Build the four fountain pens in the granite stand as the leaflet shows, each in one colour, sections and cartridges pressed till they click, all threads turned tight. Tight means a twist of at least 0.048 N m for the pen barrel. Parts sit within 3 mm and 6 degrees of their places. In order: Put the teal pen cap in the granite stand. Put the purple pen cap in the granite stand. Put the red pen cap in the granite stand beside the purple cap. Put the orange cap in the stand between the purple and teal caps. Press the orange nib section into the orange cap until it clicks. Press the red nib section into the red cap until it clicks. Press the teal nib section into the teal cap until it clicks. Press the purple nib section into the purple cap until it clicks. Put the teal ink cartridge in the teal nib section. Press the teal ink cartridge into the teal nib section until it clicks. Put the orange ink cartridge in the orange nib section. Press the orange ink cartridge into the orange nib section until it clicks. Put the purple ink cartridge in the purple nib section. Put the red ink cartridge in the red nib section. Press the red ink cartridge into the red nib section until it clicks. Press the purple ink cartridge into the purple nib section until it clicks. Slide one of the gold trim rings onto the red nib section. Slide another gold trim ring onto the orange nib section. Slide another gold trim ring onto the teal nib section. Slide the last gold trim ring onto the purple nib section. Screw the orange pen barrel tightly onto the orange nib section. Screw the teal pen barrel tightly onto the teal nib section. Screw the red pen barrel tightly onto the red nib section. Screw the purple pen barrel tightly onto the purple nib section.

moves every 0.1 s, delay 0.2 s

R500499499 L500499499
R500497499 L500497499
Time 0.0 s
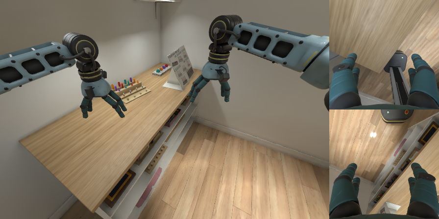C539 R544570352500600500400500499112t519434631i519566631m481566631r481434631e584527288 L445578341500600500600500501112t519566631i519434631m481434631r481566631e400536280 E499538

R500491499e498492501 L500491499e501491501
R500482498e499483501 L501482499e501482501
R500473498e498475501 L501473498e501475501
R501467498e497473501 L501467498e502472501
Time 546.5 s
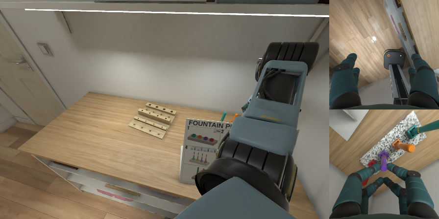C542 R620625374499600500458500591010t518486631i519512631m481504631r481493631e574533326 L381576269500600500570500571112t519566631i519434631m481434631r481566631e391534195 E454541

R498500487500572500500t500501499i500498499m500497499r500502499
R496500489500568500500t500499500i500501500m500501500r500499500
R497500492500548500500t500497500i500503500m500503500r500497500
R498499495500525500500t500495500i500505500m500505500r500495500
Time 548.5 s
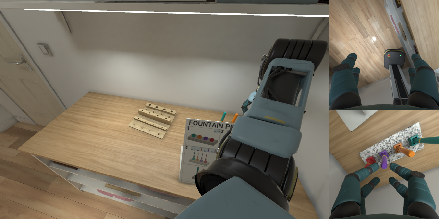C542 R618622376499600499406500534021t518482631i519519631m481518631r481482631e577531323 L381576269500600500570500571112t519566631i519434631m481434631r481566631e391534194 E454541

R489499496501427500500
R489499494500427500500
R490499492500428500500
R492499490500428500500
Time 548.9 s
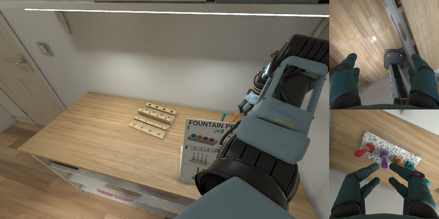C542 R614622376500600500409500459021t518482631i519519631m481518631r481482631e580528319 L381576269500600500570500571112t519566631i519434631m481434631r481566631e391534194 E454541

R495499489500428500500
R497499487500428500500
R499499487500427500500
R501499487500427500500
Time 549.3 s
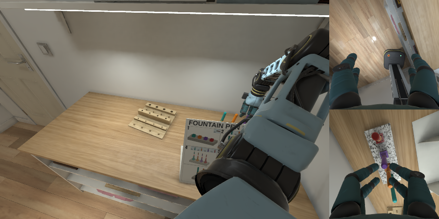C542 R612622373500600500472500404021t518482631i519519631m481518631r481482631e584527313 L381576269500600500570500571112t519566631i519434631m481434631r481566631e391534195 E454541

R504499488500427500500
R506499489500428500500
R509499490500428500500
R510499492500428500500
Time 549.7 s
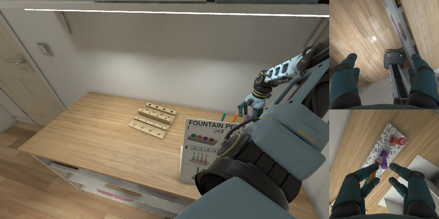C542 R612622369501600500556500417021t518482631i519519631m481518631r481482631e589527307 L381576269500600500570500571112t519566631i519434631m481434631r481566631e391534195 E454541

R511500495500427500500
R511501497500427500500
R511503500500427500500
R511504502500428500500
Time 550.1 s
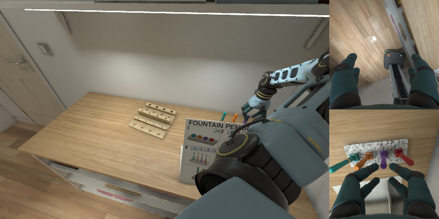C542 R616622367500600500599500489021t518482631i519519631m481518631r481482631e594531303 L381576270500600500570500571112t519566631i519434631m481434631r481566631e391534195 E454541

R510505505500428500500
R508505506500431500500
R505504504500451500500
hold
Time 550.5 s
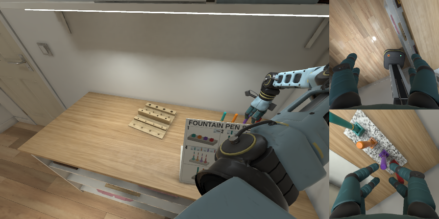C542 R619624368500600500572500569021t518482631i519519631m481518631r481482631e597537303 L381576270500600500570500571112t519566631i519434631m481434631r481566631e391534195 E454541

hold
R500499499
hold
Rt500504500i500496500m500494500r500505500
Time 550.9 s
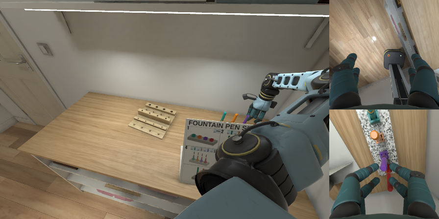C542 R620625369500600500547500588021t518482631i519519631m481518631r481482631e597539303 L381576269500600500570500571112t519566631i519434631m481434631r481566631e391534195 E454541

R500500499
R500501498t500504500i500496500r500505500
R500501498t500504500i500496500m500494500r500505500
Rt500504500i500496500m500494500r500505500
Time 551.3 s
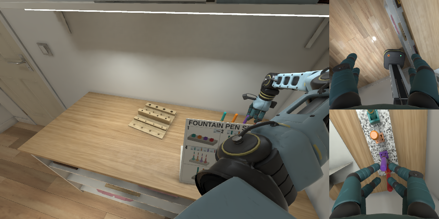C542 R620625370500600500547500588014t518485631i519516631m481514631r481486631e597539303 L381576270500600500570500571112t519566631i519434631m481434631r481566631e391534195 E454541

Rt500504500i500496500r500505500
Rt500499500i500501500m500494500r500505500
Rm500495500r500505500
Rt500501500i500498500m500498500r500503500
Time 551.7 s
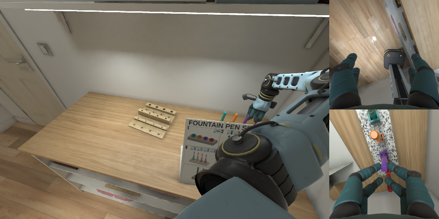C542 R620625369500600500547500588011t518487631i519515632m481508631r481491631e597539303 L381576270500600500570500571112t519566631i519434631m481434631r481566631e391534195 E454541

Rt500505499i500493498m500495498r500504498
R499499498500503500500t500508497i500488496m500491495r500509495
R497499495500523500500t500509497i500487495m500489494r500510495
R495500493500546500500i500487495m500489494r500510495
R493500492500564499500
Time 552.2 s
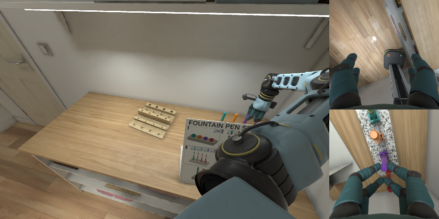C542 R620625369500600500553500585009t518488631i519514631m481505631r481493631e597539303 L381576270500600500570500571112t519566631i519434631m481434631r481566631e391534195 E454541

R491500493500570499500
R489499495500572500500
R489499497501572500500
R489500500501572500500
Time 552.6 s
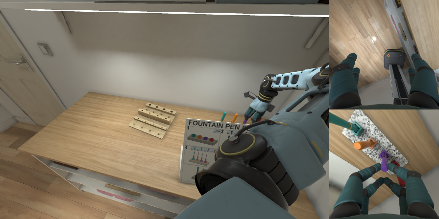C542 R618625367500600500595500532009t518488631i519514631m481505631r481494631e595534304 L381576270500600500570500571112t519566631i519434631m481434631r481566631e391534195 E454541

R489500502500572500500
R490499505500572500500
R491500506500572500500
R494500508500572500500
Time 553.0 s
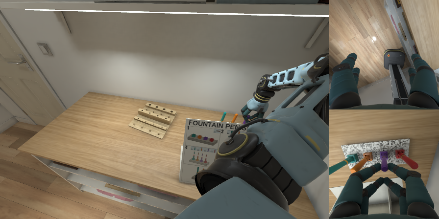C542 R614626368501600500586500449009t518488631i519514631m481505631r481494631e590529307 L381576270500600500570500571112t519566631i519434631m481434631r481566631e391534195 E454541

R496500509500572500500
R498499510500572500500
R500499510500572500500
R503499510501572500500
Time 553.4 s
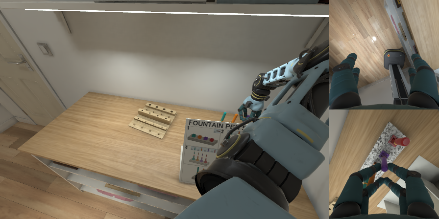C542 R612626371501600499506499400009t518488631i519514631m481505631r481494631e586529313 L381576270500600500570500571112t519566631i519434631m481434631r481566631e391534195 E454541

R505500509501572500500
R507500507501572500500
R509500506500572500500
R511499504500572500500
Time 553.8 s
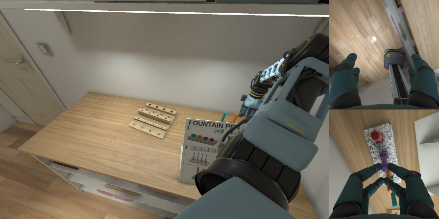C542 R613626375500600499436500423009t518488631i519514631m481505631r481494631e582530318 L381576269500600500570500571112t519566631i519434631m481434631r481566631e391534194 E454541

R511500502500572500500
R511500499500571500500
R511499497501571500500
R511499494500572500500
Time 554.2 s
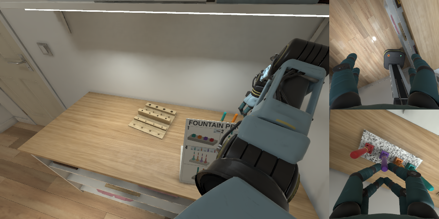C542 R617626376500600499401500510009t518488631i519514631m481505631r481494631e579533322 L381576269500600500570500571112t519566631i519434631m481434631r481566631e391534194 E454541

R510499492500572500500
R508500490500572500500
R505500489500572499500
R503500488500572500500
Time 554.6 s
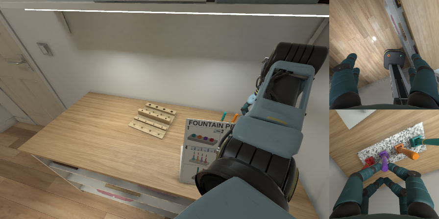C542 R620626375499600500435500576009t518488631i519514631m481505631r481494631e576533324 L381576269500600500570500571112t519566631i519434631m481434631r481566631e391534195 E454541

R501500487500572500500t500506498i500490497m500492497r500508497
R499499487500572500500t500502499i500497499m500497499r500503499
R497500488500568500500t500499500i500501500m500501500r500499500
R497500492500547500500t500497500i500503500m500503500r500497500
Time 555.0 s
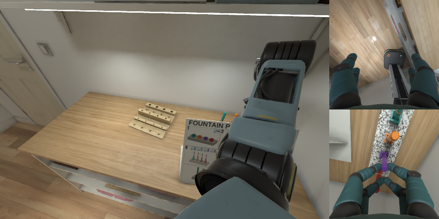C542 R621626371500600500515500599009t518488631i519514631m481505631r481493631e572531326 L381576269500600500570500571112t519566631i519434631m481434631r481566631e391534195 E454541

R498500495500524500500t500495500i500505500m500505500r500495500
R500499498500508500500t500492500i500507500m500511500r500490500
Rt500495500i500504499
Rt500498500i500500499m500508500
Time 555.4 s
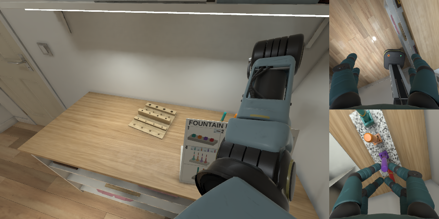C542 R620626369500600500563500578017t518485631i519517632m481509631r481490631e569531327 L381576269500600500570500571112t519566631i519434631m481434631r481566631e391534194 E454541

R500498499500496500500
R501496502500477500500i500498500
R503493505500455500500r500499500
R503492508500439500500
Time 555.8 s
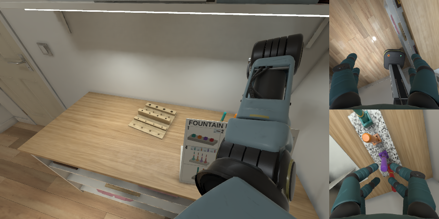C542 R620626369500600500557500582022t518481631i519519631m481518631r481482631e570531327 L381576269500600500570500571112t519566631i519434631m481434631r481566631e391534194 E454541

R502492509501433500500
R500493509501432500500
R498493509501432500500
R495495508500432500500
